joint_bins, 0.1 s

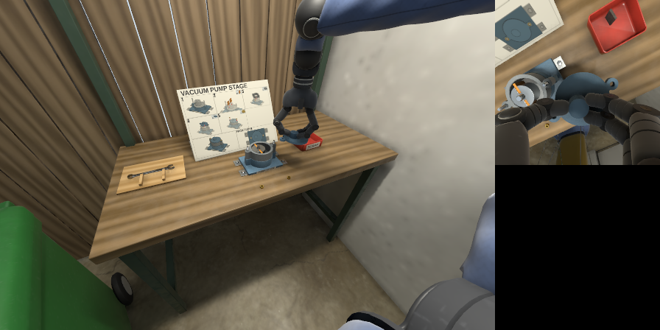R joints 141 45 -130 114 -77 30 -98, 672 -326 140, 0 -1 -100, -37 -93 1, 21, tips 0 -23 158, 15 21 160, -15 20 160. Torso joints 497. Base. Head -13 39. Camera 139 -25 473, 76 -17 -63, -22 -98 0

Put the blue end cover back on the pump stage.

125 121 132 126 131 129 135 11 128 128 128 128 128 128 128 128 128 128 128 128 128 128 128
